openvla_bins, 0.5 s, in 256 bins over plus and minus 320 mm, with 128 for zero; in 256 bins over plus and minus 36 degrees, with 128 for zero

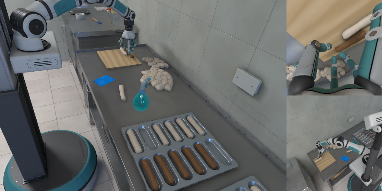R -118 -365 1564, -7 81 58, 91 -18 38, 32, tips 0 -24 147, 113 -36 129, 14 19 147, -14 19 147, -111 -36 131. Base. Camera 1467, 8 -81 -58

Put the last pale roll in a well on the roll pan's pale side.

128 128 128 128 128 128 52 128 128 128 128 128 128 128 128 128 128 128 128 128 128 128 128 168 128
